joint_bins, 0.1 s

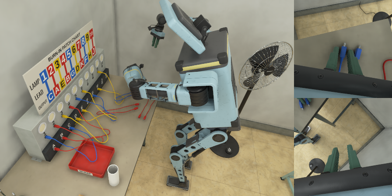R joints 116 84 -85 108 100 -84 -33, 441 -441 214, 14 21 -97, 84 -54 0, 22. L joints 96 -5 -96 63 100 -59 -55, 449 -173 18, -22 -44 -87, -90 44 1, 22. Torso joints 425. Base. Camera 106 1056 1016, 18 -72 -67, -96 -28 5

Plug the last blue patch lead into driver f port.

128 128 128 128 128 128 128 50 128 128 128 128 128 128 128 0 128 128 128 128
